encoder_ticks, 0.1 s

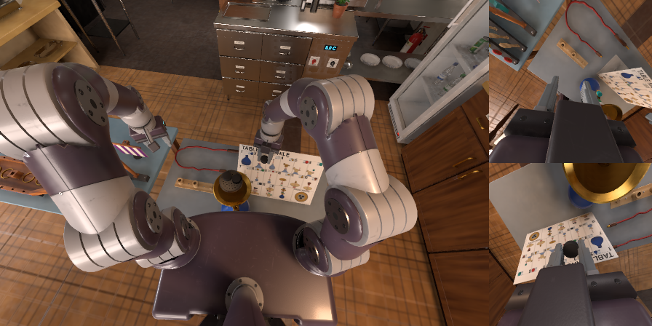R joints -18 13 42 88 7 45 -151, 387 -62 376, -15 5 -99, 28 96 0, 30. L joints 22 -4 31 108 1 37 -1, 376 315 468, 13 4 -99, 37 -93 1, 46. Torso joints 851. Base. Camera 9 3 1009, 49 2 -87, 4 -100 0
1844,2192,2530,3045,2133,2558,327,30,2300,2001,2403,3279,2059,2464,2035,46,851,0,0,2048

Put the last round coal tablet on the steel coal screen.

1799,2125,2499,3081,2138,2623,381,0,2300,2001,2403,3279,2059,2464,2034,46,851,0,0,2048
